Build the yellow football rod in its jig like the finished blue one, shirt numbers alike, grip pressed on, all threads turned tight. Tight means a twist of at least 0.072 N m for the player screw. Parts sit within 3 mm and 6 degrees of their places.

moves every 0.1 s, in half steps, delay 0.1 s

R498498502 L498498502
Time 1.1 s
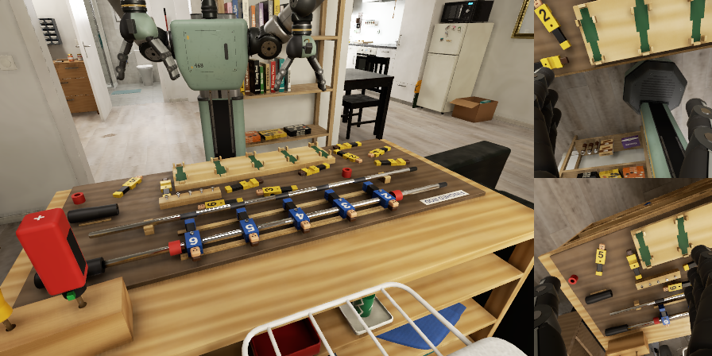C528 R416528458500600501600500508126t500425645i523574647m500574647r477574647e367450517 L525542490501600500400501492126t500576645i523426647m500426647r477426647e559457556

B504500505
B513502516
B525504531
B537506545
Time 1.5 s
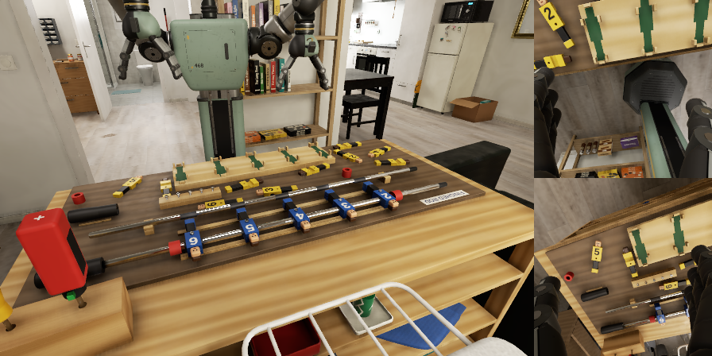C528 R420527455500600500599500512126t500425645i523574647m500574647r477574647e369450513 L529541490501600500401501489126t500576645i523426647m500426647r477426647e560457556

B544508554
B546509556
B543508553
B537506546
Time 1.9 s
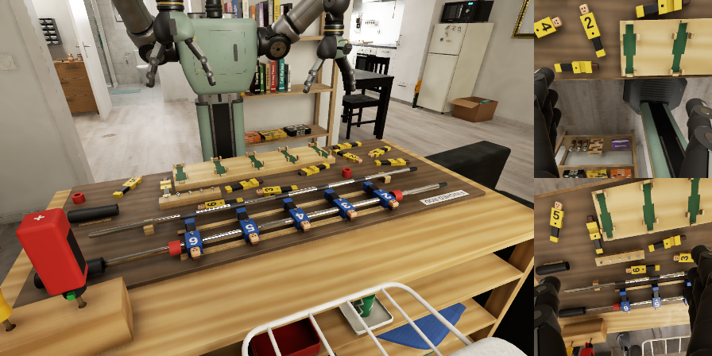C528 R450528433499600501596500527126t500425645i523574647m500574647r477574647e388450486 L551542485501600501404501473126t500576645i523426647m500426647r477426647e570457557

B526504533
B514503519
hold
hold
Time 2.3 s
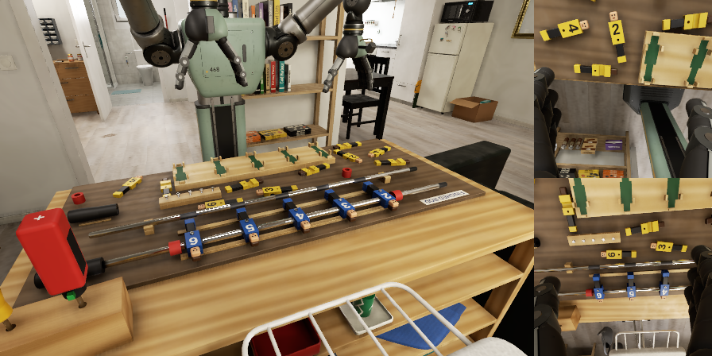C528 R466528426499600501593501536126t500425645i523574647m500574647r477574647e403449470 L563542487500600501406501465126t500576645i523426647m500426647r477426647e577457561

hold
hold
R501504496
hold
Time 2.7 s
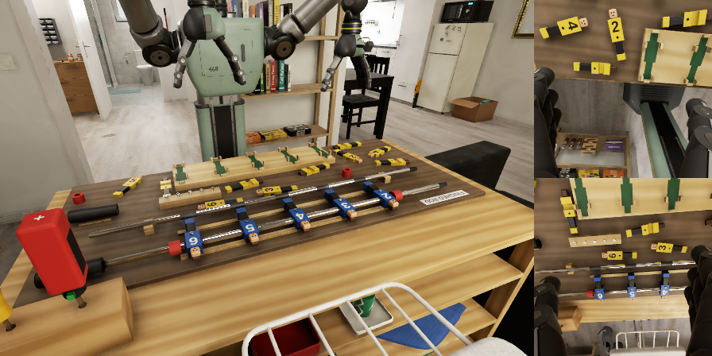C528 R465527427499600501594500535126t500425645i523574647m500574647r477574647e403450470 L562542488501600500406501465126t500576645i523426647m500426647r477426647e577457560

hold
hold
hold
hold
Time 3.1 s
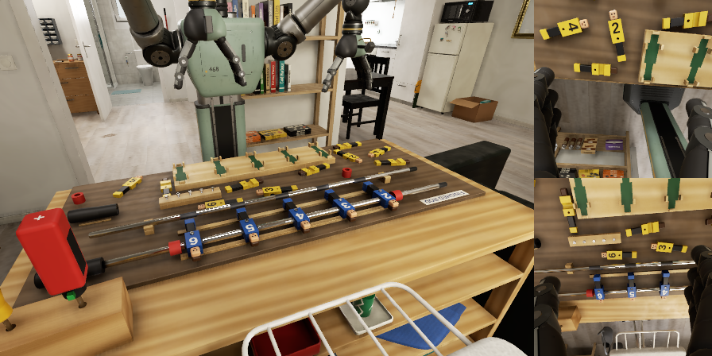C528 R465528427499600501594500535126t500425645i523574647m500574647r477574647e403450470 L562542487501600501406501465126t500576645i523426647m500426647r477426647e577457560

Li500498499r500498499
Li500491496r500491496
Li500483491r500483491
Li500481489r500481489
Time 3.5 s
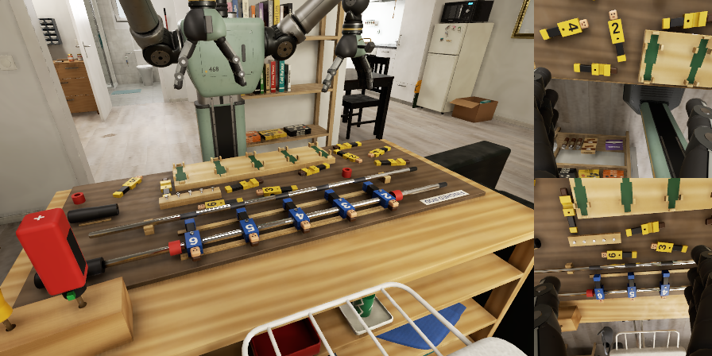C528 R466528427499600501594500535126t500425645i523574647m500574647r477574647e403450470 L562542487501600501406501465126t500576645i523421644m500426647r477421644e577457560

Li500481487r500481487
Li500486490r500486490
Li500492494r500492494
hold
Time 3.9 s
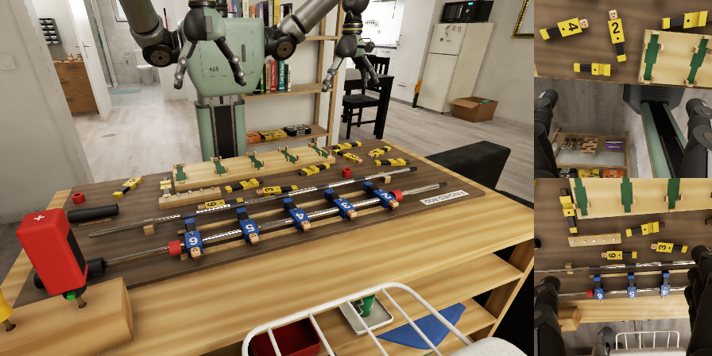C528 R465528427499600501594500535126t500425645i523574647m500574647r477574647e403450470 L562542487501600500406501465126t500576645i523399630m500426647r477399630e577457560

hold
Ri500502499r500502499
Ri500510496r500510496
Ri500517491r500517491
Ri500515492r500515492
Ri500520486r500520486
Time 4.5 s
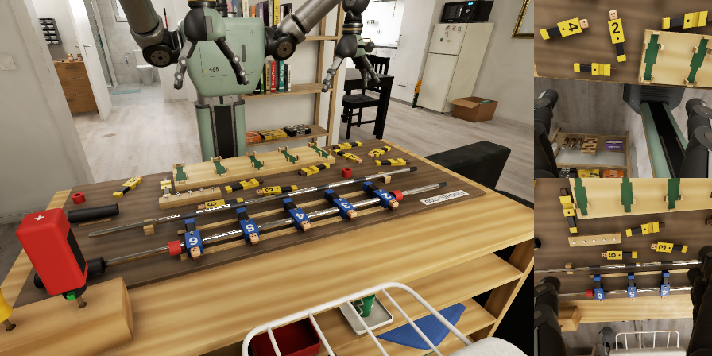C528 R465528427499600501594500535126t500425645i523583643m500574647r477583643e403450470 L562542487501600501406501465126t500576645i523398630m500426647r477398630e577457560

hold
hold
hold
hold
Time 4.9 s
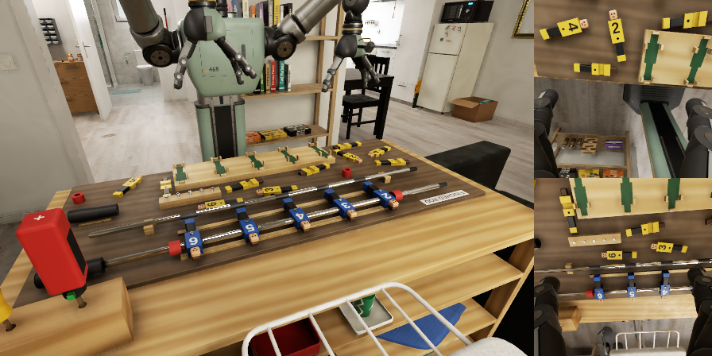C528 R465528427499600501594500535126t500424645i523601630m500574647r477601630e403450470 L562542487501600501406501465126t500576645i523398630m500426647r477398630e577457560

hold
L500498502
L505496505500496500500
L510494508498494498500
L513494511498492498500
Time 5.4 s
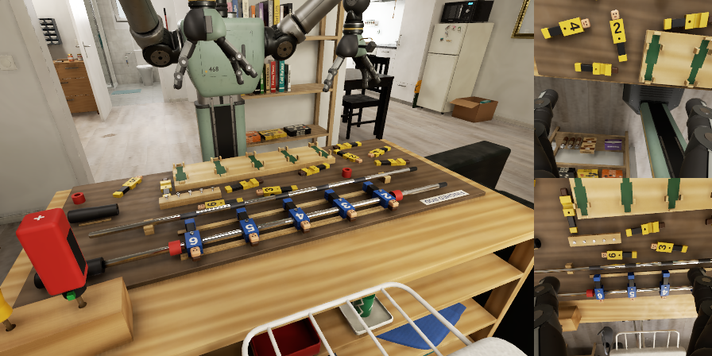C528 R465528427499600501594500535126t500424645i523602629m500574647r477602629e403450470 L563542488501600500407501463126t500576645i523398630m500426647r477398630e577458560

L517492512498490498500e499496515
L524492515498486498500e496494519
L527490519498484498500e499498523
L529490520496482499500e502502526
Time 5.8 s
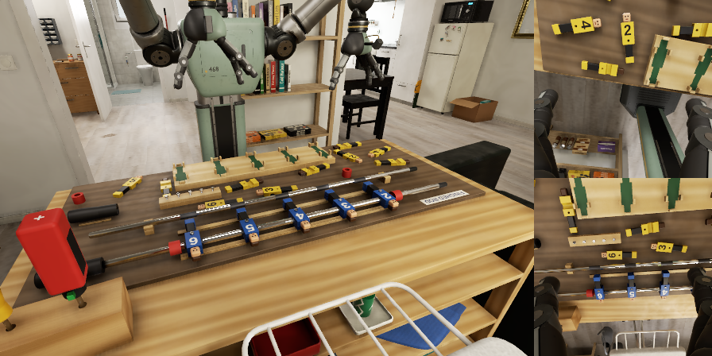C528 R465528427499600501594500535126t500424645i523602629m500574647r477602629e403450470 L568540490502600498411501455126t500576645i523398630m500426647r477398630e577457565

L534490523496480499500e503502532
L535492529496478499500e502502534
L536492531494476499500e503504538
L536492533494474501500e503508540
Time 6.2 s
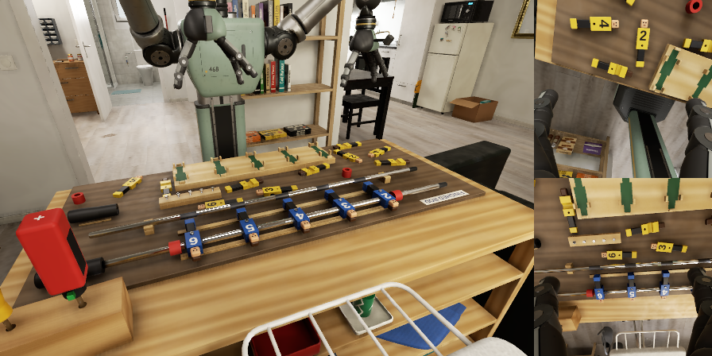C528 R466528427499600501594500535126t500424645i523602629m500574647r477602629e403450470 L576539495502600495419499442126t500576645i523398630m500426647r477398630e578458573

L537494537495474503500e503512540
L537498537495474503500e503514542
L536502539495472503500e506516544
L534504541495470503500e506520546
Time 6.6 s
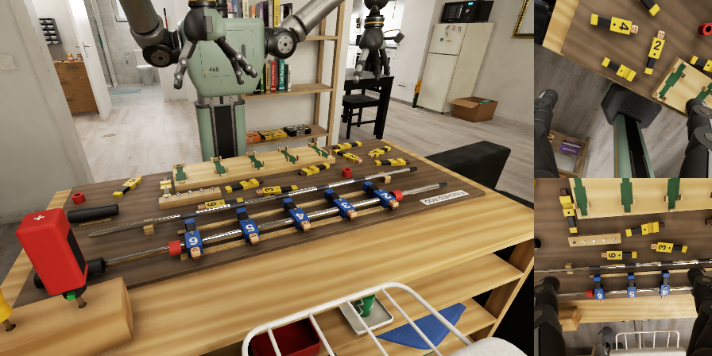C528 R466528427499600501594500535126t500424645i523602629m500574647r477602629e403450470 L585538503501600490432493427126t500576645i523398630m500426647r477398630e579461583

L532508542493470506500e507526548
L526514541494470510500e506530546
L521518538494470510500e505532542
L518522535494470512500e507538541
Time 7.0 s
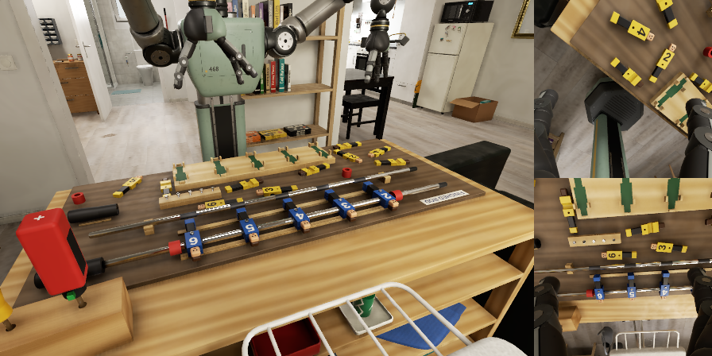C528 R466528427499600501594500535126t500424645i523602629m500574647r477602629e403450470 L592541512497599485451486414126t500576645i523398630m500426647r477398630e581467594

L513526532495472513500e509540539
L509530529495472513500
L501534524495474515500
L496538519495476515500e514556526
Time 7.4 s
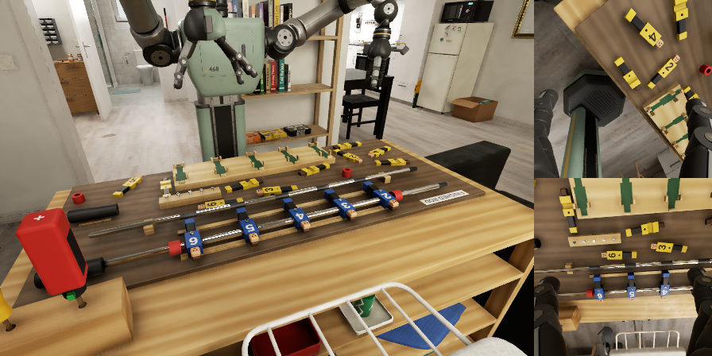C528 R466528427499600501594500535126t500424645i523602629m500574647r477602629e403450470 L595547518491597479473477406126t500576645i523398630m500426647r477398630e582476604

L491540512496478517500e515558519
L485542505498480517500e517558511
L480542501500480518500e518558506
L474542494500482518500e518558498
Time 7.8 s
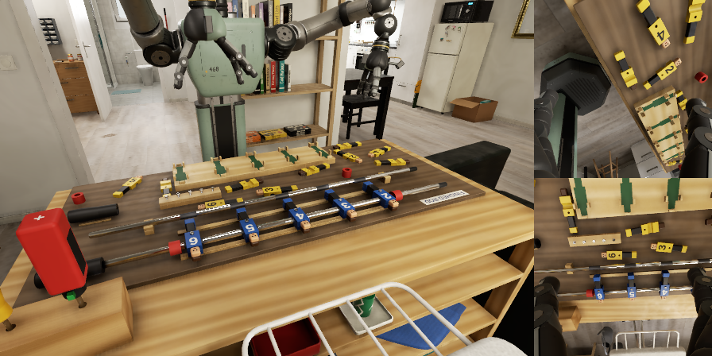C528 R466527427499600501594500535126t500424645i523602629m500574647r477602629e403450470 L593557520482595474492472404126t500576645i523398630m500426647r477398630e585489609

L471540488500486516500e518558490
L467536483502488516500e520556487
L462534478502490516500e519554477
L461532474503492514500e520550473
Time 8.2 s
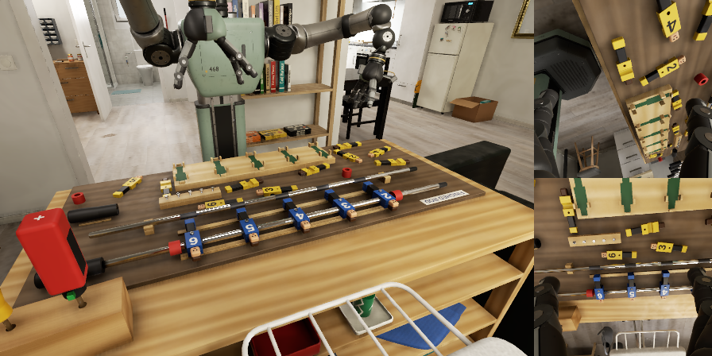C528 R466528427499600501594500535126t500424645i523602629m500574647r477602629e403450470 L587566516472592472507473404126t500576645i523398630m500426647r477398630e588500608

L459528472505494513500e519538467
L457526473505496511500e516532463
L458522470506496509500e519532459
L461516472508496506500e517524457
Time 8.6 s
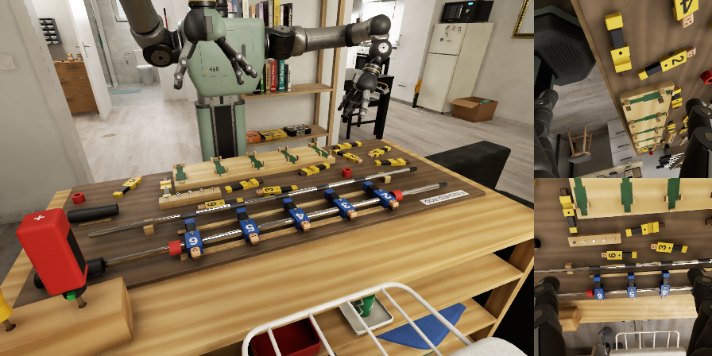C528 R466528427499600501594500535126t500424645i523602629m500574647r477602629e403450470 L578572510465590474513477404126t500576645i523398630m500426647r477398630e592509602

L461514472507498505500
L464512475509500502500
L466508477508500500500e512508454
Re503500495 L471506480510498498500e511496457
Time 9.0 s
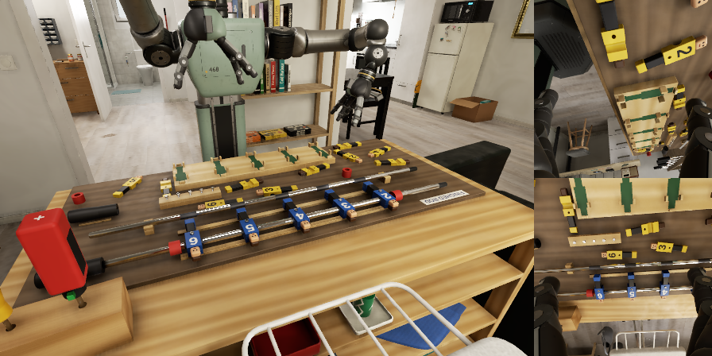C528 R465528427499600501594500535126t500424645i523602629m500574647r477602629e403450470 L571576504462590479515484402126t500576645i523398630m500426647r477398630e595513593

L475504481509498496500e511490457
L480500482511498493500e508484453
Re504504499 L485498487510498491500e506478455
L490498490510498490500e506478462
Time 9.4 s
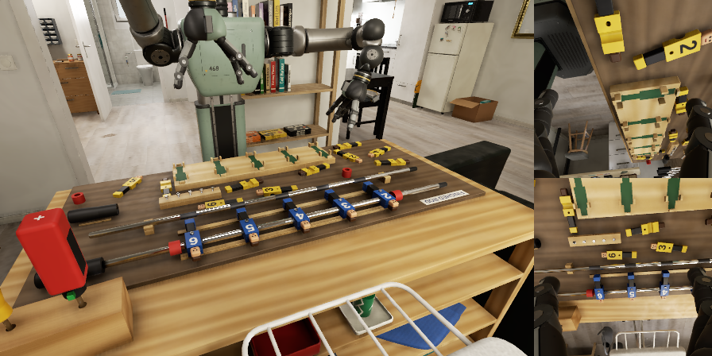C528 R466528427499600501594500535126t500424645i523602629m500574647r477602629e403450469 L566577500465592485516490402126t500576645i523398630m500426647r477398630e597512584

L494496493510496490500e502472463
L499496496509496488500e500468465
L503492497508496488500
L506492499508494488500e499470476
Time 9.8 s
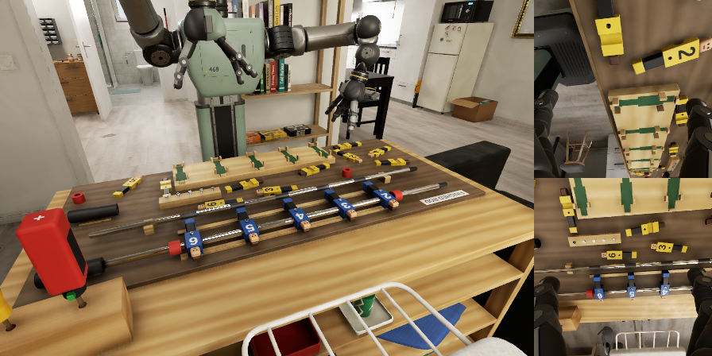C528 R466528427499600501594500535126t500424645i523602629m500574647r477602629e403450469 L566576499473596491518496402126t500576645i523398630m500426647r477398630e598506577

L510492500507494486500e497464476
L513490501505494487500e496468480
L513488505505494487500e494468483
L515488505505492487500e495468485
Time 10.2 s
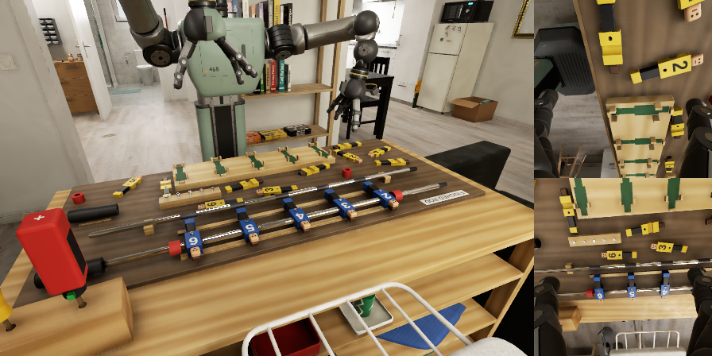C528 R465528427499600501594500535126t500424645i523602629m500574647r477602629e403450469 L569575499482598495523499403126t500576645i523398630m500426647r477398630e597500573

L515488505506492488500e495472487
L516488507506494488500e493470485
L516488507504494489500e492470492
L513488505502494489500e495478495
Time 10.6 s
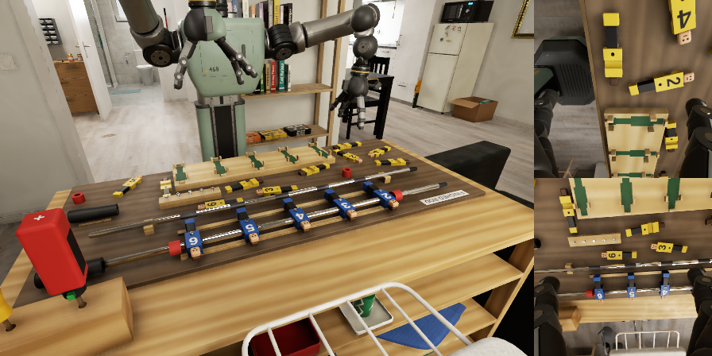C528 R466528427499600501594500535126t500424645i523602629m500574647r477602629e403450469 L573573500491600498528501404126t500576645i523398630m500426647r477398630e596493571

L512488506502494491500e494480493
L512490508503494493500e494480493
L512490506503496493500e494482493
L507492505501496494500e495484495
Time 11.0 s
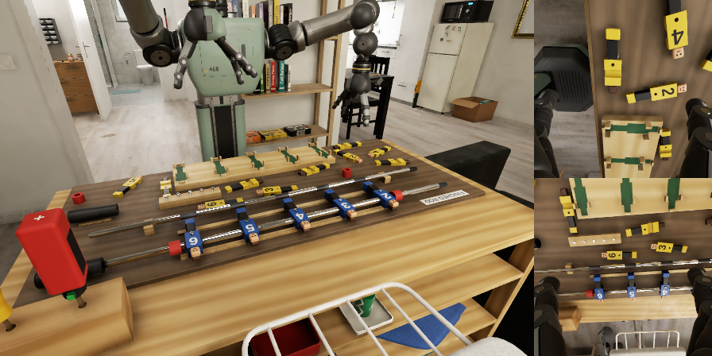C528 R466527427499600501594500535126t500424645i523602629m500574647r477602629e403450469 L576571501497600499532500405126t500576645i523398630m500426647r477398630e595489571

L505494503501498496500e497490495
L503494503
L498496502500498498500
L498498502500498498500
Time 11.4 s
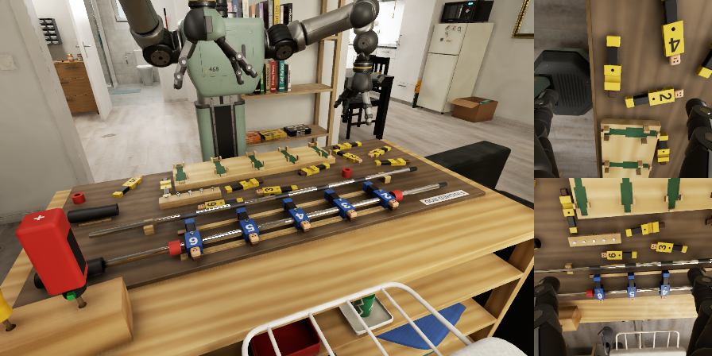C528 R465528427499600501594500535126t500424645i523602629m500574647r477602629e403450469 L578570501499600500533500406126t500576645i523398630m500426647r477398630e594487570

hold
hold
L496498501
R501510504498502498500t500503500m500497500 L497502503t500497500m500503500
R508534506495506497500t500507500m500494500 L495510505t500493500m500507500
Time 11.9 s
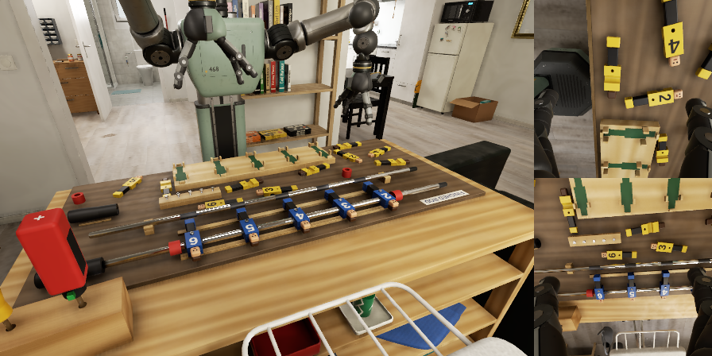C528 R466528427499600501594500535126t500424645i523602629m500574647r477602629e403450469 L578570501500600500534500406126t500575645i523398630m500426647r477398630e594487570

R516562509491512498500t500510500m500491500 L492520510t500491500m500509500
R527590512487518497500t500511500m500490500e500536465 L491530512t500490500m500510500
R532608515484522493500t500510500m500490500e508544461 L491536514t500491500m500510500
R535614517484522493500t500508500m500490500e520548461 L491534514t500492500m500511500
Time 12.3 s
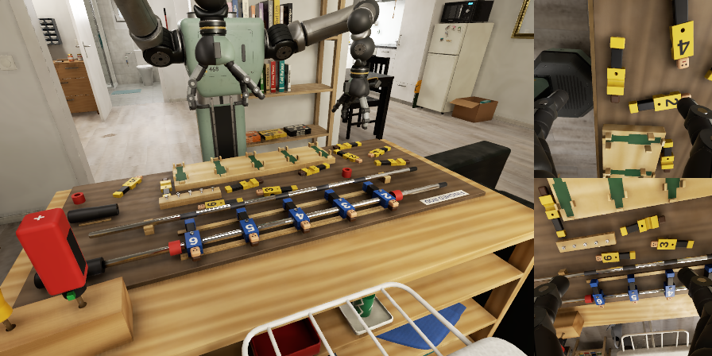C528 R471544429501600493597501525109t500436645i523602629m500562647r477602629e402455464 L577576503500600500534500406109t500565645i523398630m500438647r477398630e595490571

R535614519485522495500t500506499m500489499e537550463 L493528514t500493500m500511500
R535612519483522496500t500506499m500489499e552552466 L492524512t500494500m500511500
R533604517483520496500t500506500m500489500e557552473 L494520510t500494499m500511500
R525588513487518497500t500507500m500495500e555546479 L495512505t500493499m500511500
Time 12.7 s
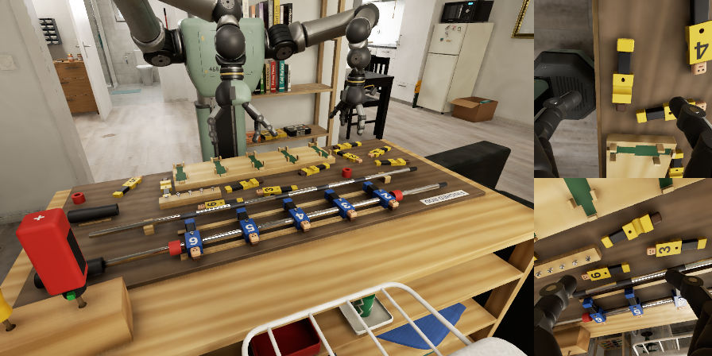C528 R479568432501598480600501509088t500443645i523602629m500549646r477602629e409466456 L575582506500600500534500406088t500557646i523398630m500451647r477398630e596493572

R519568510491514498500t500508500m500495500 L495506503t500492499m500511500
R512542508494506499500t500509500 Lt500491500m500512500
R505524505t500501500m500493500 L497498503t500491500m500512500
Rt500514500i500496503m500473496r500496503 Lt500491500m500505500
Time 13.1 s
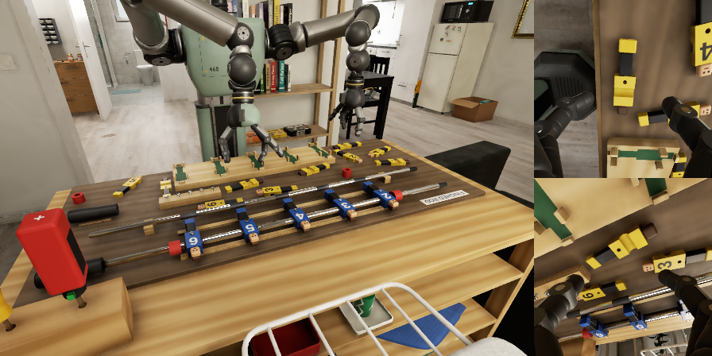C528 R483582433499597474600501501074t500451645i523602629m500543646r477602629e419474453 L575584506500600500534500406066t500549645i523398630m500464647r477398630e596494572

R498500500500500498500t500499499i500501500m500501500r500501500 Lt500491500m500505500
Rt500502500 Lt500491500m500504500
Rt500503500m500510502 Lt500490500
Rt500502500m500505500 Lt500493500m500501500
